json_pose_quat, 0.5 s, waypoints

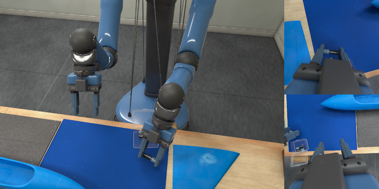R 712 -164 129, 52 5 -85, 10 -99 1, 55. L 795 59 34, 50 -20 -84, -37 -93 0, 49. Camera 1119 84 702, -66 -10 -74, -16 99 0
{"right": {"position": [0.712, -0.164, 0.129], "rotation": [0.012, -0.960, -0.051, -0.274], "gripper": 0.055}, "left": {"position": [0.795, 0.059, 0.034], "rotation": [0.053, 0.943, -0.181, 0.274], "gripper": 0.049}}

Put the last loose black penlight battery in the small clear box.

{"right": {"position": [0.712, -0.164, 0.130]}, "left": {"position": [0.754, 0.046, 0.060], "rotation": [0.003, 0.961, -0.015, 0.275], "gripper": 0.035}}
